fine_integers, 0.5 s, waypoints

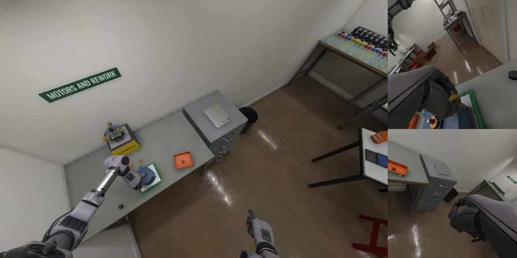R 231 -251 246, 0 -1 -100, 100 0 0, 0, tips 32 78 94, 26 110 121, 5 41 64, -11 37 59, -27 36 54. L 233 399 104, 2 0 -100, 43 90 1, 16, tips 15 -31 124, 22 -62 125, 5 -63 126, -12 -43 55, -28 -40 51. Base. Camera 223 21 1018, 47 15 -87, 31 -95 0
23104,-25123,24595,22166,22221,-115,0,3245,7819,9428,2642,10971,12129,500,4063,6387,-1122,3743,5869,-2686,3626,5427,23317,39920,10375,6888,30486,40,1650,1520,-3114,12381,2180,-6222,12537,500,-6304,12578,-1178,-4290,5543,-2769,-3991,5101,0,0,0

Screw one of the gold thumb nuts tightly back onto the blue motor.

23118,-25097,24591,22174,22237,-98,0,3241,7814,9425,2680,10981,12126,500,4013,6408,-1109,3790,5840,-2659,3633,5419,23441,39987,10447,14409,27894,19,149,1442,-4508,11884,2079,-5509,12326,500,-5352,12205,-1168,-4294,5536,-2748,-3999,5094,-1,-5,0
